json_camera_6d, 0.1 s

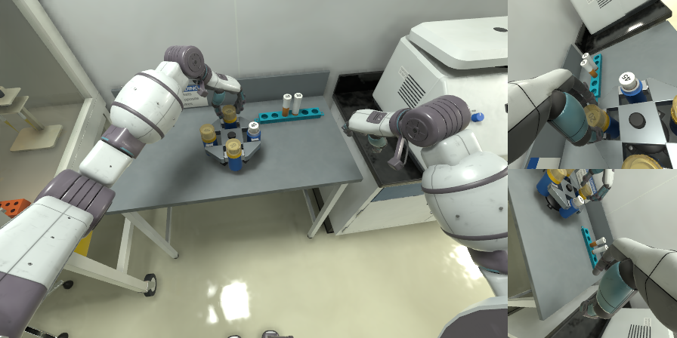R 327 -88 706, 31 27 91, -69 -60 41, 42, tips 21 16 153, 21 100 155, 8 55 93. L -91 -215 860, -3 54 84, -84 44 -32, 42, tips 22 -25 154, 34 -88 154, 9 -87 154. Base. Camera 1499, 0 -56 -83
{"right": {"position": [0.327, -0.088, 0.706], "rotation": [-0.657, 0.754, 0.000, -0.689, -0.600, 0.406], "gripper": 0.042, "thumb": [0.021, 0.016, 0.153], "index": [0.021, 0.100, 0.155], "middle": [0.008, 0.055, 0.093]}, "left": {"position": [-0.091, -0.215, 0.860], "rotation": [0.543, 0.717, -0.437, -0.839, 0.442, -0.317], "gripper": 0.042, "thumb": [0.022, -0.025, 0.154], "index": [0.034, -0.088, 0.154], "middle": [0.009, -0.087, 0.154]}, "base": [0.000, 0.000, 0.000]}

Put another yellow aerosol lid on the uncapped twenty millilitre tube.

{"right": {"position": [0.328, -0.088, 0.707], "rotation": [-0.657, 0.754, 0.000, -0.689, -0.601, 0.406], "gripper": 0.042, "thumb": [0.022, 0.015, 0.153], "index": [0.021, 0.101, 0.155], "middle": [0.008, 0.054, 0.092]}, "left": {"position": [-0.091, -0.213, 0.863], "rotation": [0.155, 0.835, -0.528, -0.988, 0.120, -0.100], "gripper": 0.029, "thumb": [0.021, -0.025, 0.154], "index": [0.034, -0.088, 0.155], "middle": [0.009, -0.088, 0.154]}, "base": [0.000, 0.000, 0.000]}
